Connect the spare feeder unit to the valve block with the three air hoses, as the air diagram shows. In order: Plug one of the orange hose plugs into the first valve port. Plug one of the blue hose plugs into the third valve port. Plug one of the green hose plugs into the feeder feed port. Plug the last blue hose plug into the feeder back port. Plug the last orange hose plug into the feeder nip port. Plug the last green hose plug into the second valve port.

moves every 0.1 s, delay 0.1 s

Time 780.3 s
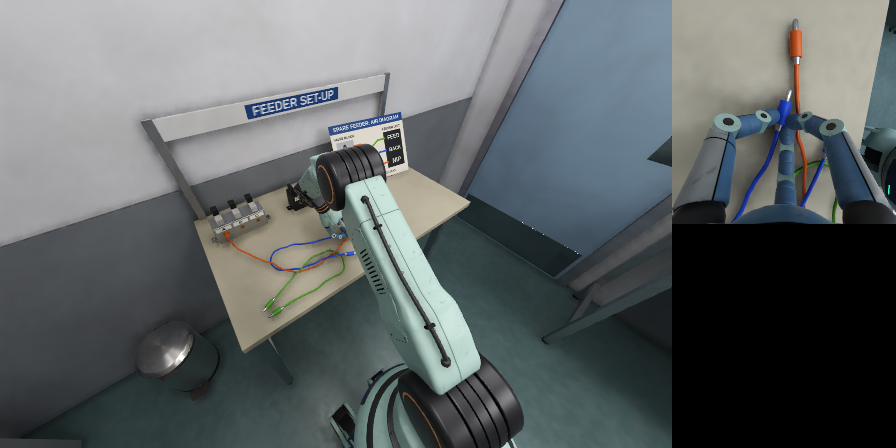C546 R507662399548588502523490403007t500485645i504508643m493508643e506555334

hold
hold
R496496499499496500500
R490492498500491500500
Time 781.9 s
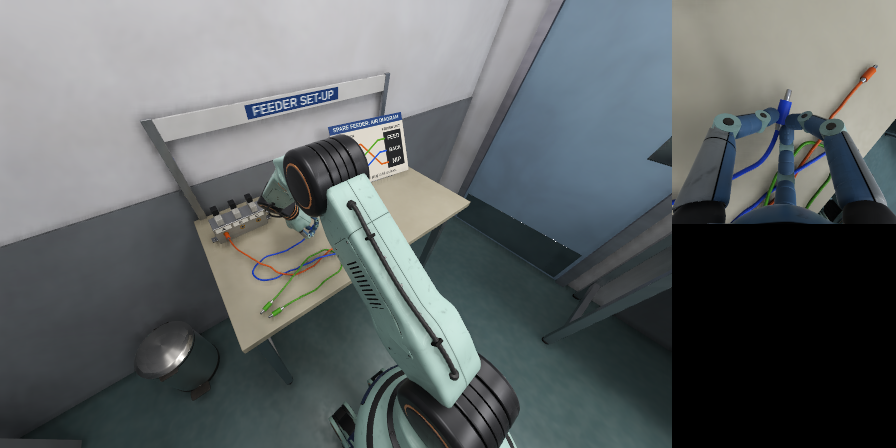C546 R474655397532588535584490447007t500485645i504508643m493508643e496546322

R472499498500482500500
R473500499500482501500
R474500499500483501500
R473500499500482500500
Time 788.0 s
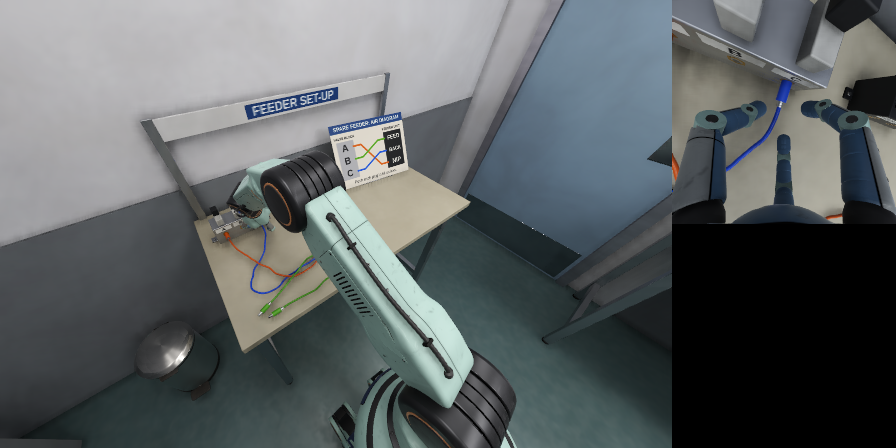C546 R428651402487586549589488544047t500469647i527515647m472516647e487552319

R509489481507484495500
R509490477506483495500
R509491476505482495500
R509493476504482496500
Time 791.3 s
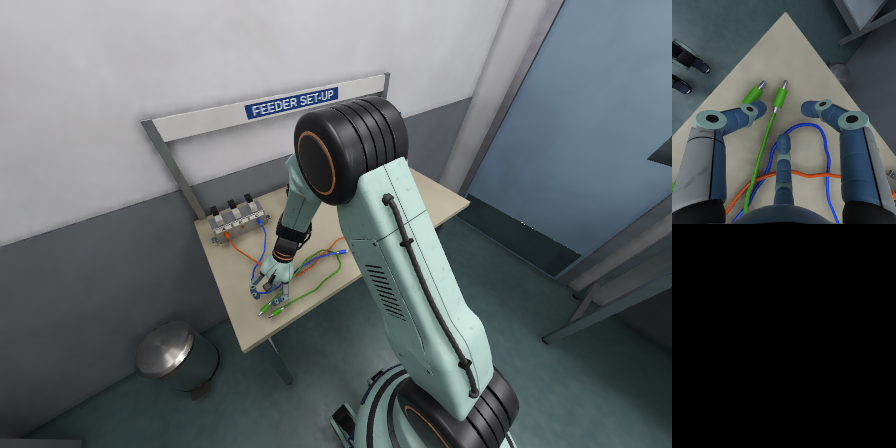C546 R448656330461587470426489566046t500469647i527516647m473515647e503531310

R492509490500499500500t500505500i496497500m505498500
R493509492t500504499i495497498m505497498
R496509495t500510496i487493494m513492494
R499510498t500504499i495497498m505497498
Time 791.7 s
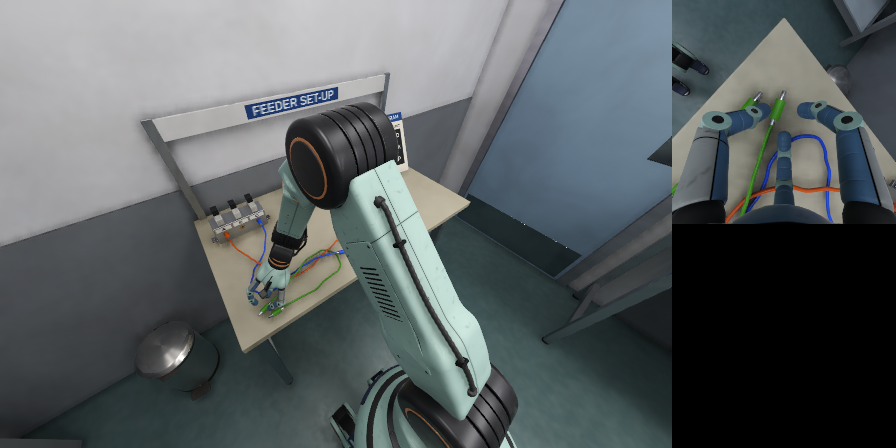C546 R445660326461587470425489566035t500474646i522512646m478513646e501532310

R500509500t500498501i502502502m497501502
R500508500
R500507500
R500506500
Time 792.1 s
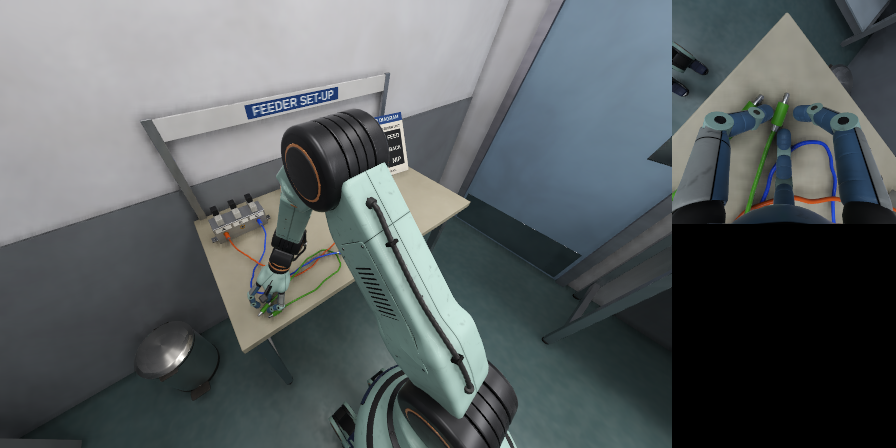C546 R445663326461587470425489565029t500476646i519511646m481511646e499535311

R500507499m495502502
R499506499m493502503
R499506499m491502504
Rt500499501m489502504
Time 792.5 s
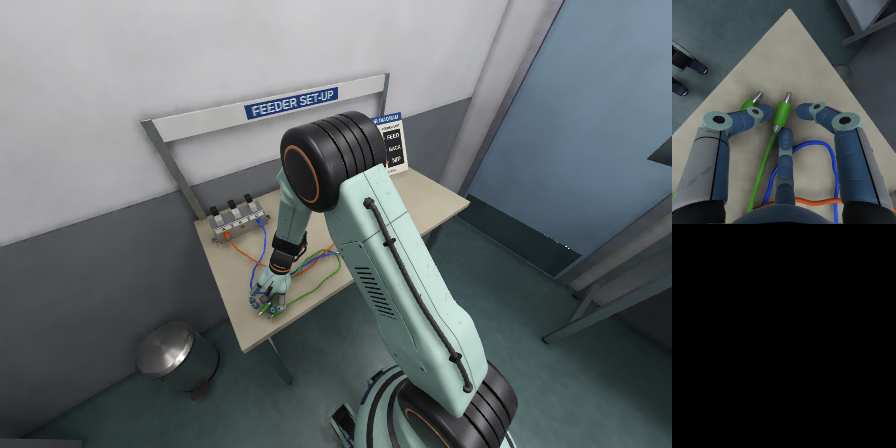C546 R445664326461587470425489566029t500476646i521513647m484512644e498535312

Rm488502505
Rm487503505
Rt500503501i495497500m494499504
Rm497498503
Rt500504501m498498503
Rt500505500i495497500m499497502
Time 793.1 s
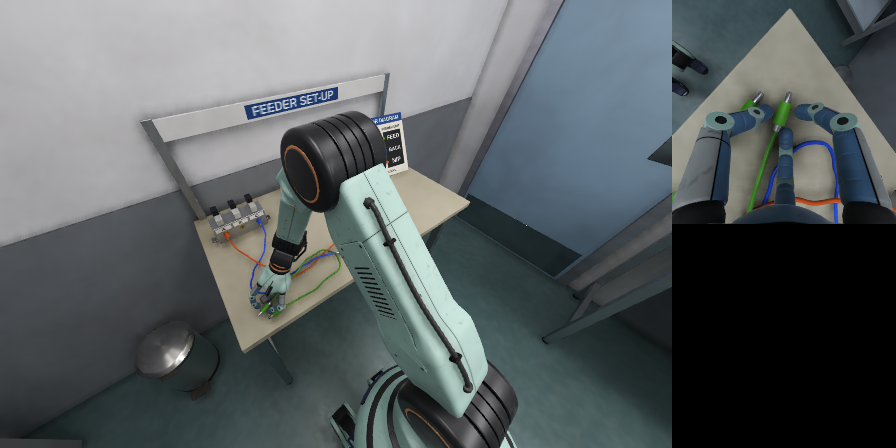C546 R445664326461587470425489566026t500478646i518511647m485511644e498535312

R499506500t500504500i495497500m499497502
R499506501t500504500i495497500m500497502
Rt500503501i495497500m495500502
R499506501t500498501i495497500
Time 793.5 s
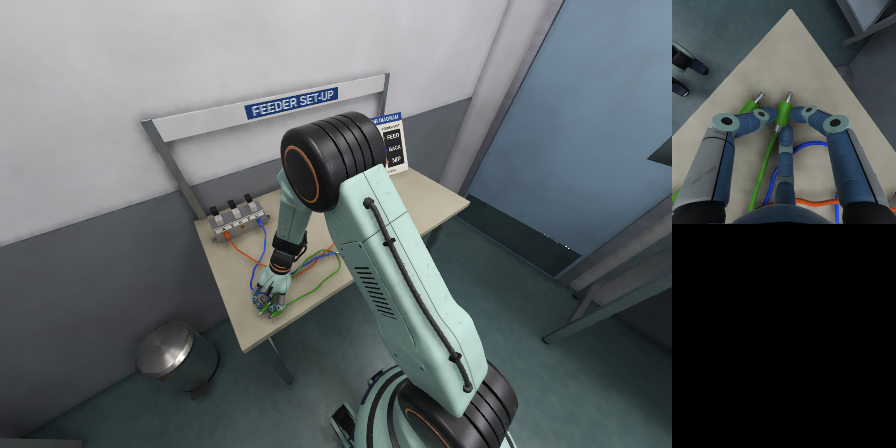C546 R445664326461587469425490565015t500483646i513508647m489509645e498535312

Rt500499500i498498499m497498501
R498507501501500500500t500511494i484490489m512490493
Rt500522488i472483477m524483482
Rt500529482i466479467m531479472
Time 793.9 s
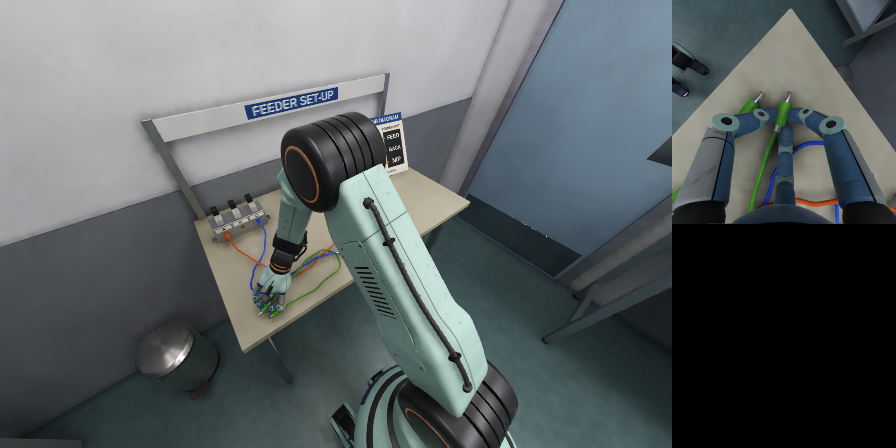C546 R445665326461587469425490565012t500483645i510506647m489508645e498536313

R499506501i471480471
hold
Rm529481474
hold
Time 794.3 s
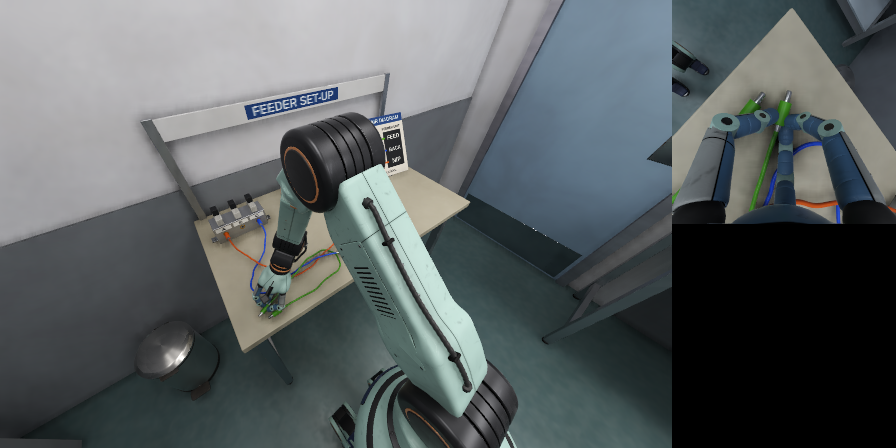C546 R445665326462587469425490565007t500485644i503507644m492507644e498536313

hold
R499502502
R499499502
R499494501
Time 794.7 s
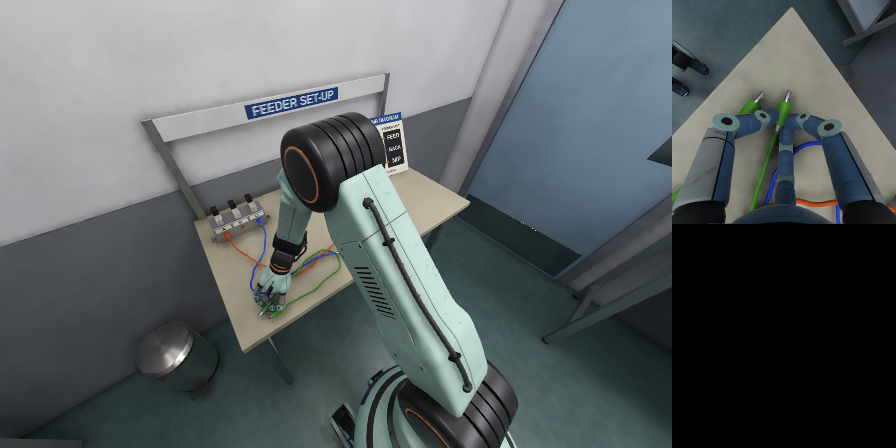C546 R445665326462587470425490565007t500485644i503507644m492508644e498536312

R500488500501500500500t500525485i475481475m526482477
R501483502503503499500t500520490i481484483m520485484
R502481505505507497500t500519490i482484483
R504481512507511496500
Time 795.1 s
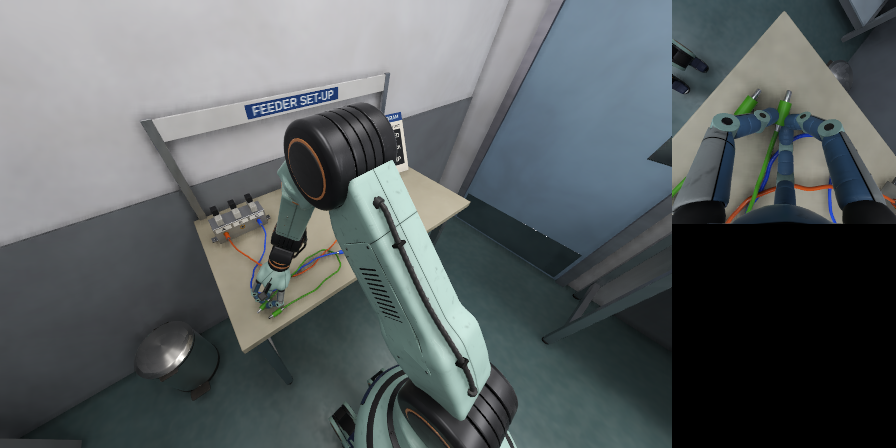C546 R446659327462589474427489568007t500484645i503507644m492508644e500532309

R506481520509514496500
R508484525508516497500
R509488527507517497500
R510491529506518497500
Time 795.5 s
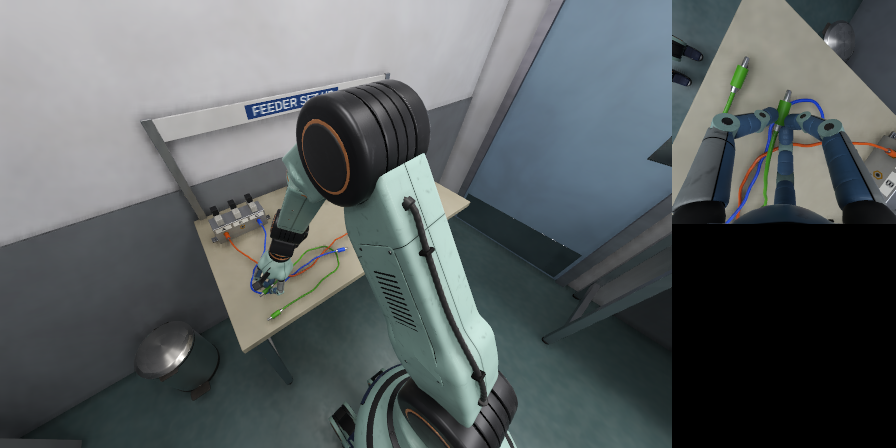C546 R449652337463593492443484581007t500484645i504507644m492507644e506525303

R510493529506518498500t500522488i480484481m521485482
R510494530505518499500t500520489i481484483m520486484
R510495530504519500500
R510496532503519500500
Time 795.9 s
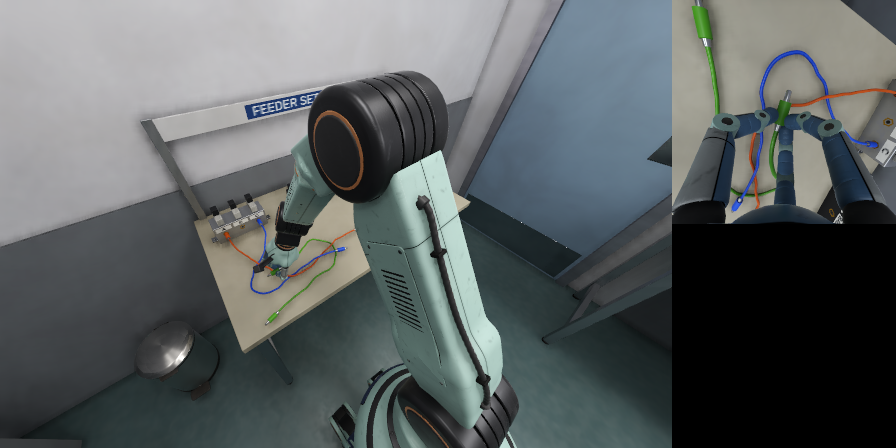C546 R453649350466594509466479592007t500484645i504507644m492507644e509523302

R510497532503519501500
R510498532502519501500
R510499533501519501500
R510499534501519502500
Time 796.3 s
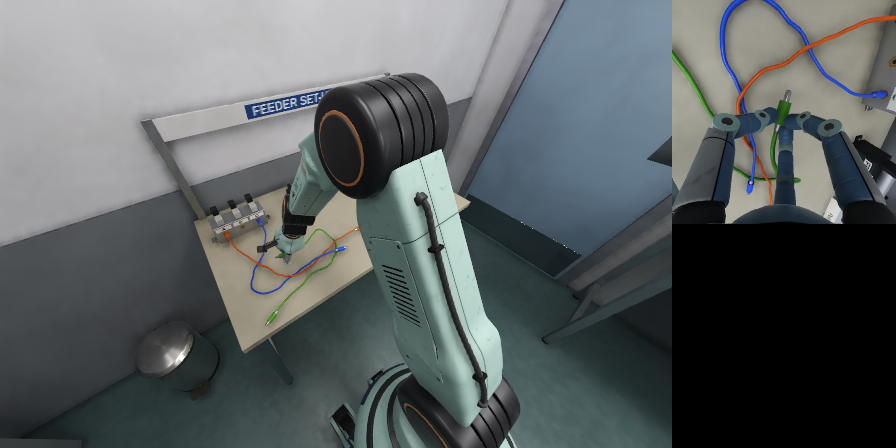C546 R458647365469593521494476597007t500484645i504507644m492507644e510524304

R510500534501519503500
R510501534500519503500
R510502535499519503500
R510502536499519503500
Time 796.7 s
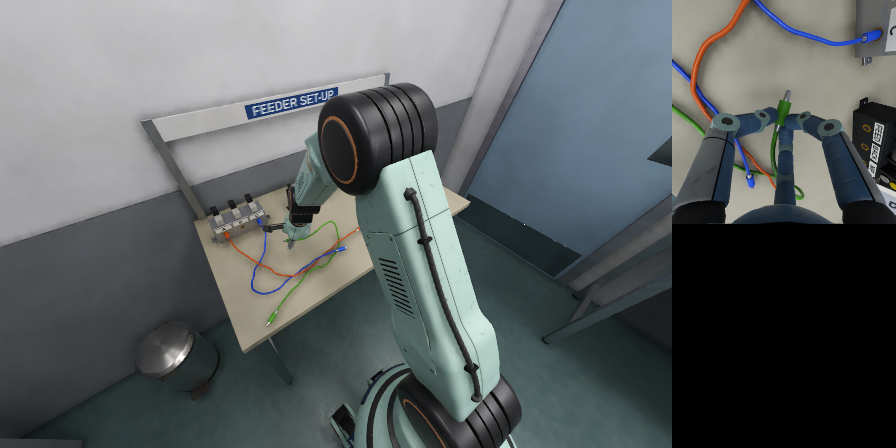C546 R462648380473592529523477595007t500484645i504507644m492507644e510527309

R510502536500519503500
R509502535500518504500t500522488i480484481m521485483
R509503536500518504500t500524486i477482478m524483479
R508505537499519504500t500522488i480484481m521485483
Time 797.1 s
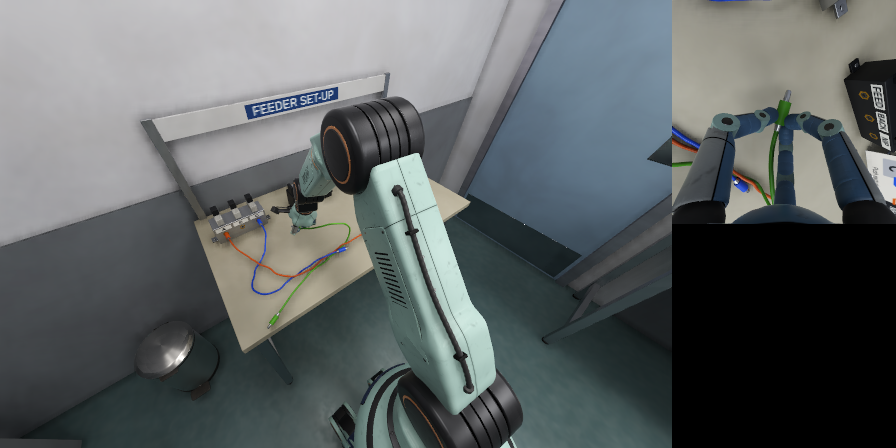C546 R467649396477591535550480585007t500484645i504507644m492507644e510532316

R508506538500519504500t500524486i477482478m524483479
R507506537501518504500t500527484i474480474m527481476
R506507537501518504500t500528483i473480472m528481474
R504509538502518505500
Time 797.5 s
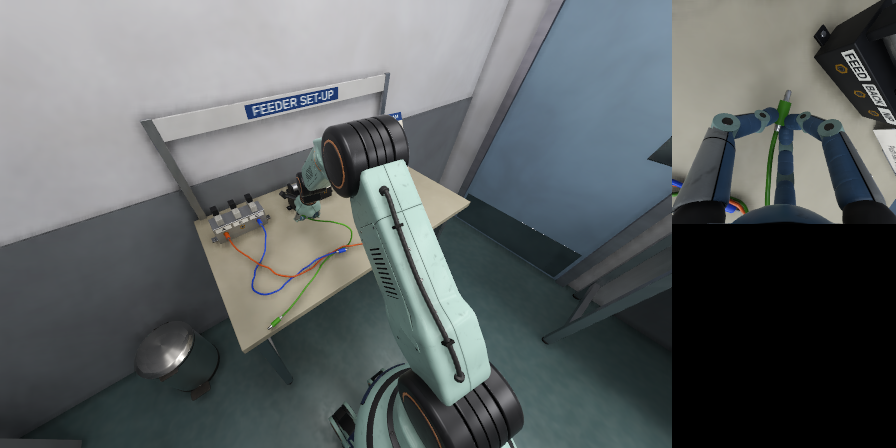C546 R470651413482590540572485567007t500484645i503507644m492507643e509540324

R502510537503518505500
R498511530502515504500i473479472
R495511521502510504500
R496507511502505502500
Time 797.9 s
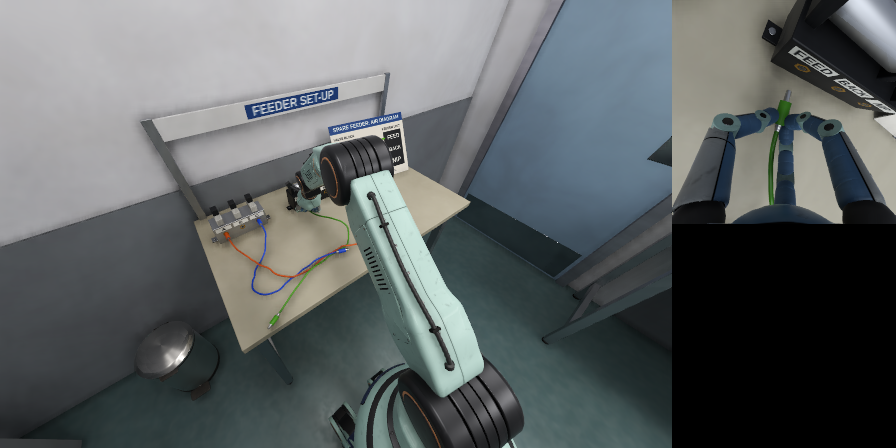C546 R471656427487588545587489547007t500485645i503507644m493508643e508551332

R499501503t500526484i475481475m526482477
Rt500523487i478482479m523483481
Rt500520489i482484483m520485484
hold
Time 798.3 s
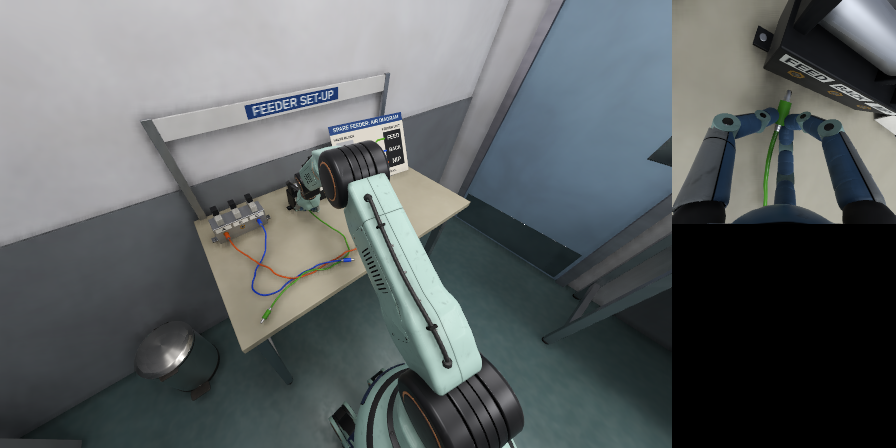C546 R470657429487588547589489545007t500484645i503507644m492508644e507554334

R497501504501501501500
R495502509501502501500
R494502510
R495501507
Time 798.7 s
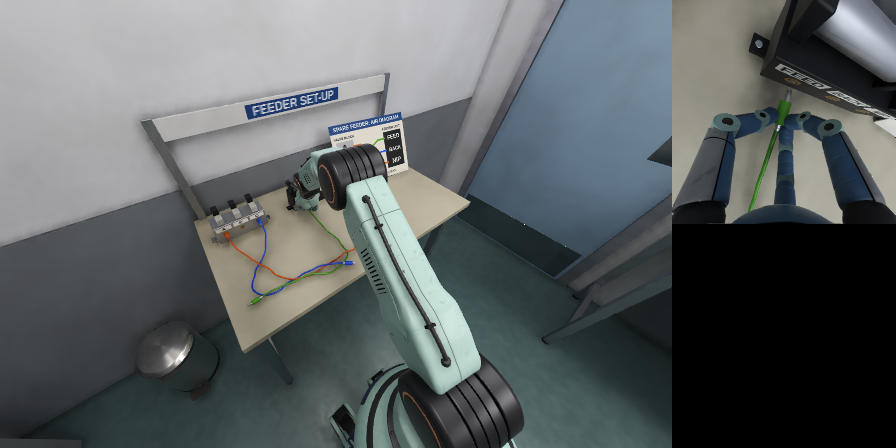C546 R469657432488587548590489543007t500484645i503507644m492507644e506556335

R497500504
R498500503
R498500504
R497500504
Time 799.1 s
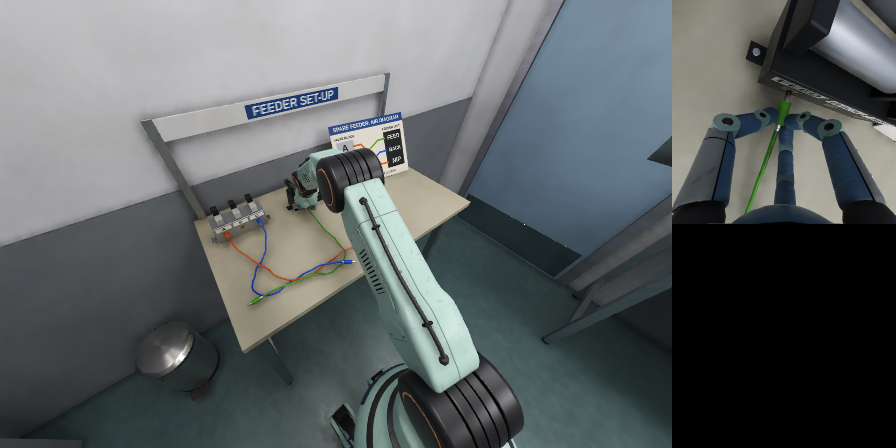C546 R467657434487587548590489543007t500484645i503507644m492507644e506558336

R498500503
Rt500523487i479483480m523484481
Rt500526485i476481476m526482477
R499500501t500528482i473479472m529481473
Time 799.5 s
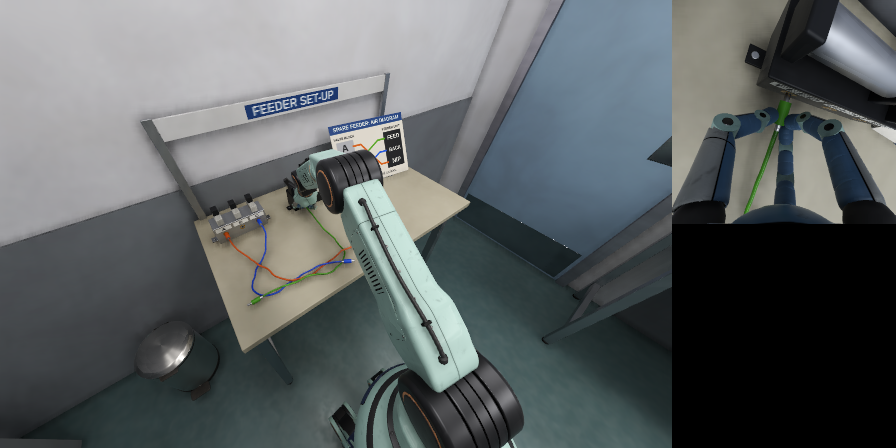C546 R467657435487587548590489543007t500484645i503507644m492507644e505560336

hold
R498500503
R496500506
R495500508
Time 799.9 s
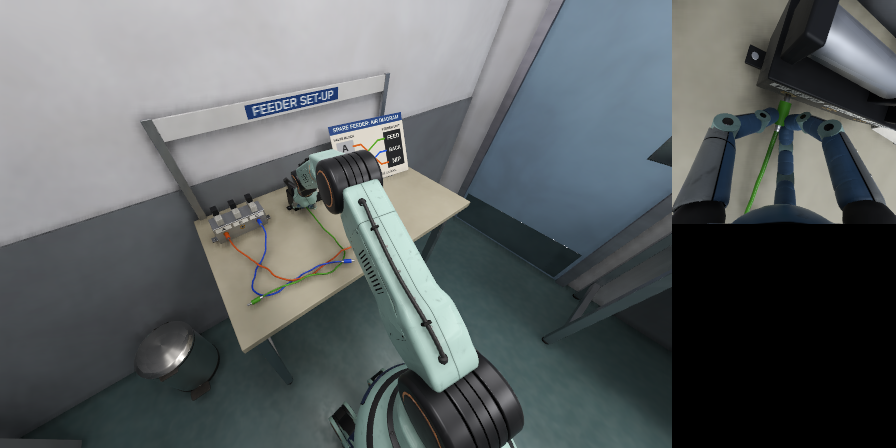C546 R467657435487587548590489543007t500485645i503507644m492508644e505560336

R495501508
R494500509501500501500
R493500510
R494500510
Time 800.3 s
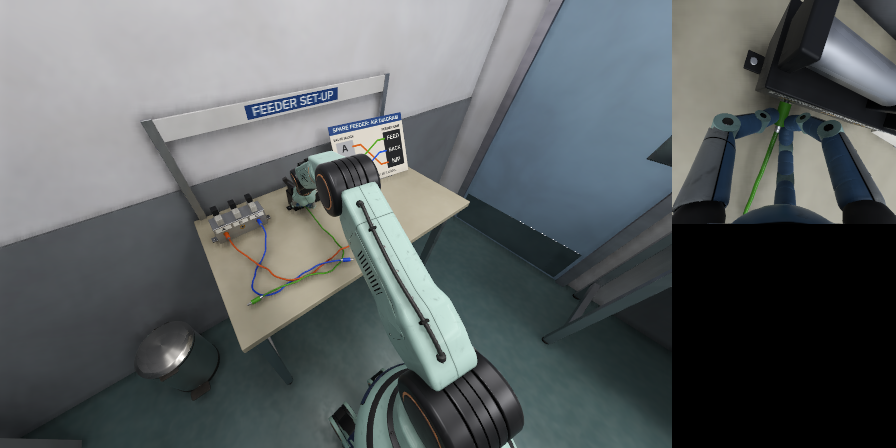C546 R465657437487587547590490543007t500485645i502507643m492508644e504562338

R496501507
R496502507
hold
R498502504
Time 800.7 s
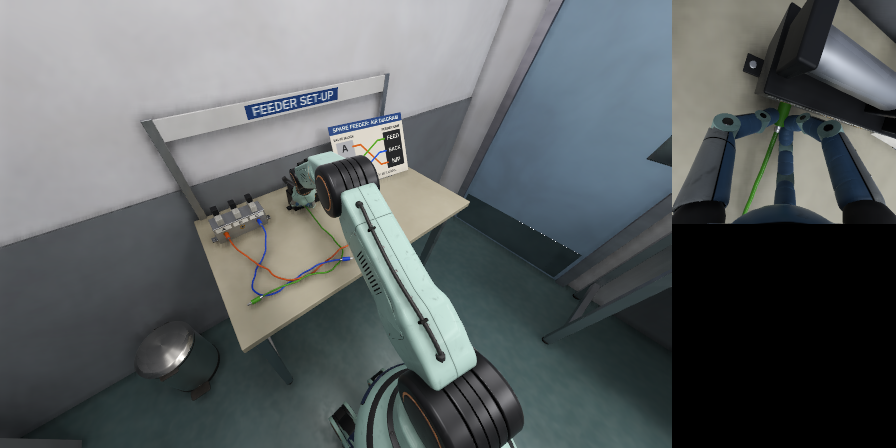C546 R465657438487587547590490543007t500485645i502508643m491508644e504563338

R500502502
R501501500
R502501498
hold
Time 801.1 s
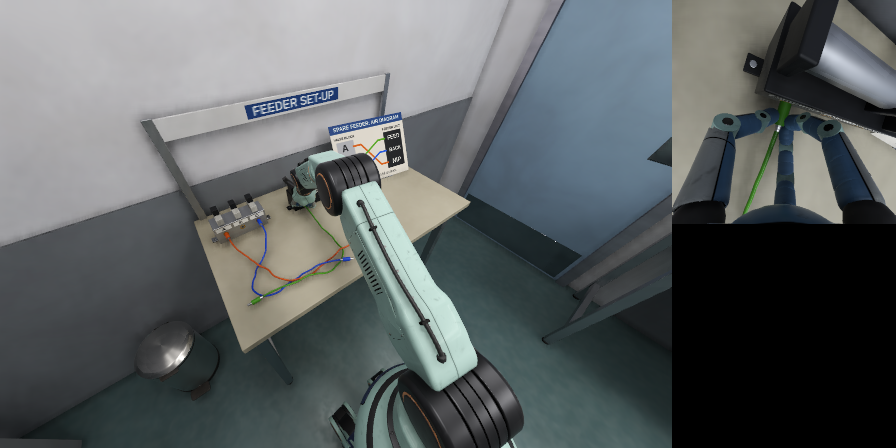C546 R466657437487587548590490543007t500485645i503507644m492508644e505562337

Rt500525485i476481475m526482477
Rt500527482i473479471m528480473
hold
Rt500527483i473480472
Rt500521488i480484480m522484481
R501500499t500504497i500496495m503495496
Rt500488501i519507502m485506502
R502500498t500484502i523510503m480508503
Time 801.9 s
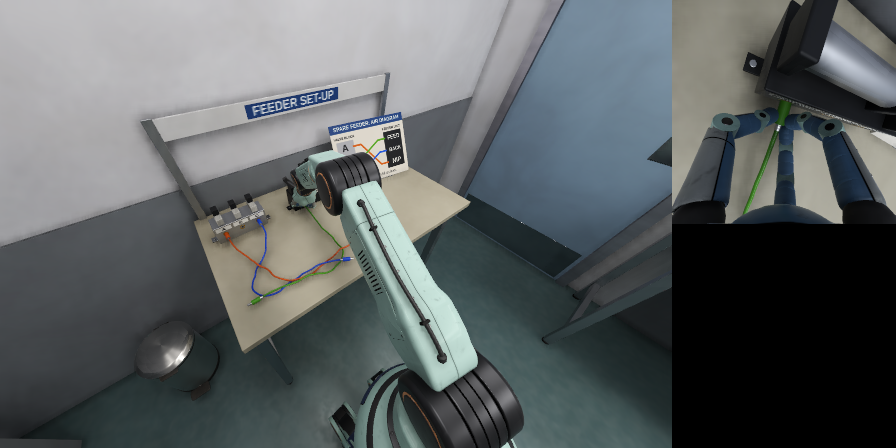C546 R466657436487587548590490543008t500483645i504507643m492508643e505561337

R503499496t500483502i522509504m478509503
R504497495t500492501i512505502m488506502
R505492493i509502501m496502500
R507487490t500502500m501500500
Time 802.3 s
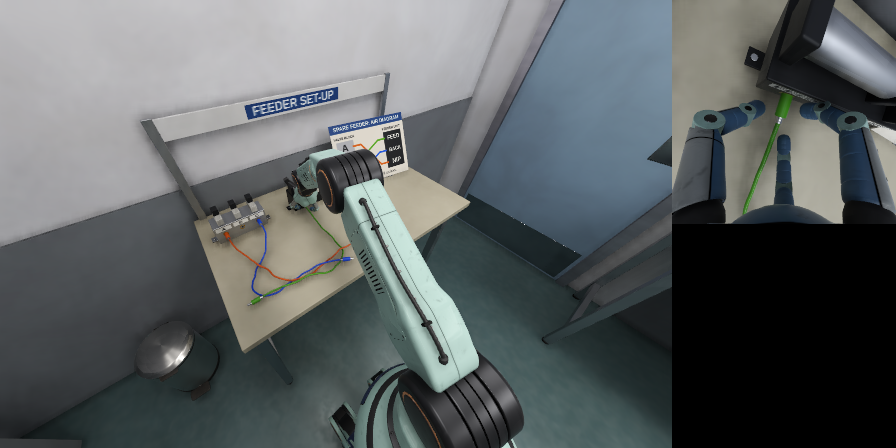C546 R467656435487587548590490543047t500467647i525516646m472516646e506559336

R508487489499502503500i501500500
R507489490499505507500
R507490489499507511500
R510490486498509514500
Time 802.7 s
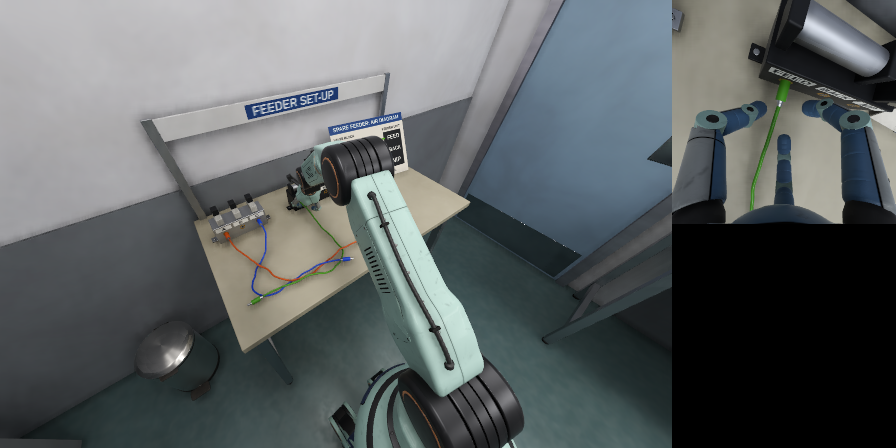C546 R470651430483586548592497539047t500469647i528516646m473516646e508552333

R512490482499512514500
R512491480499514512500i499500500
R512493479500515511500
R513494478500516510500
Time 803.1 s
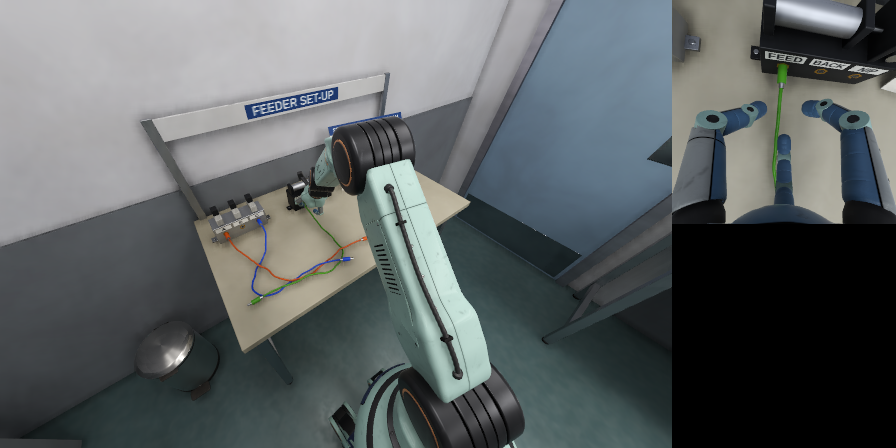C546 R475647422475582552597516521046t500469647i527516646m473516646e513542327

R513495476500517508500
R513496475501517507500
R513497475501517507500
R514498475501517507500
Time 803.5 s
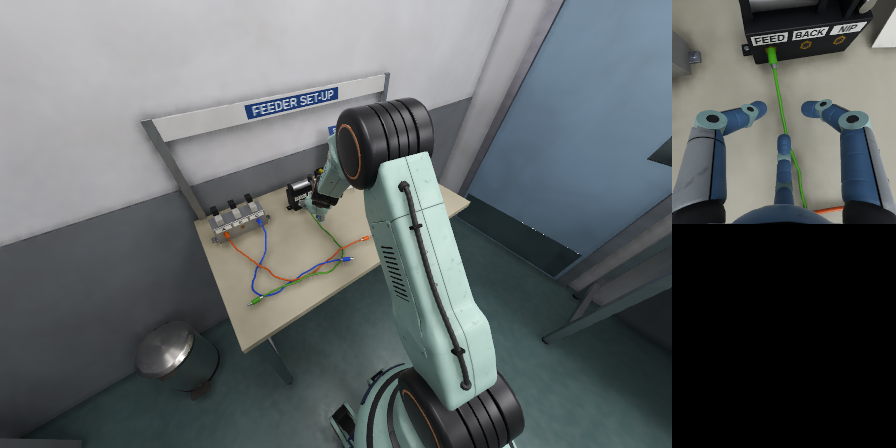C546 R480644412479578559596528496046t500469647i527516646m473516646e515534320

R514499474502517507500
R513500474502518505500
R513500475502517502500
R512501477501515500500
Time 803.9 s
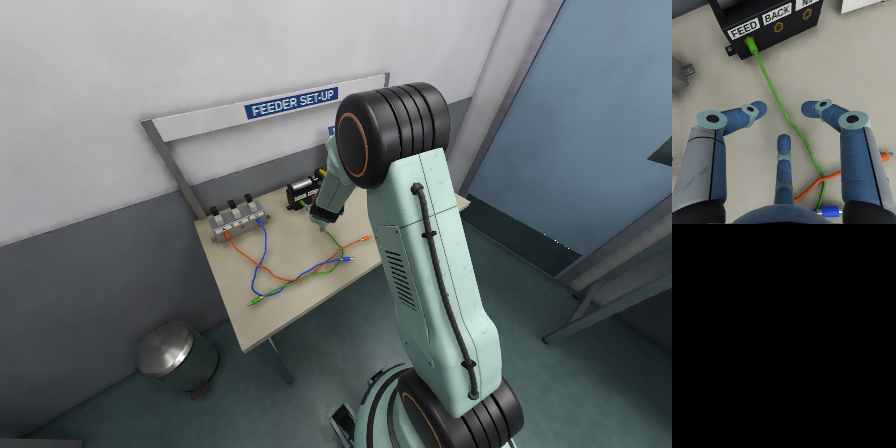C546 R486643401489575566588538472046t500469647i527516646m473516646e515528313

R510502479500515499500
R509502481499515497500
R509502481498514496500
R509503481498514496500
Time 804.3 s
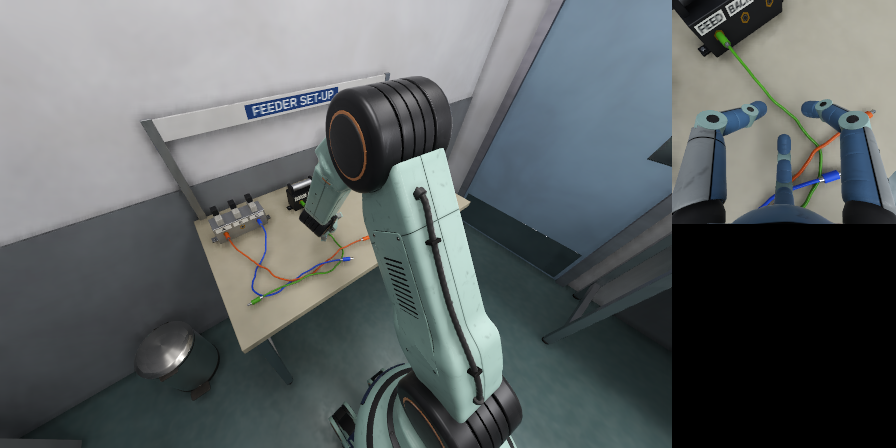C546 R491644391505575566581536453046t500469647i527516646m473516646e512525308

R509503482497514496500
R508503483496515496500
R508504483494516496500
R508505483493516496500
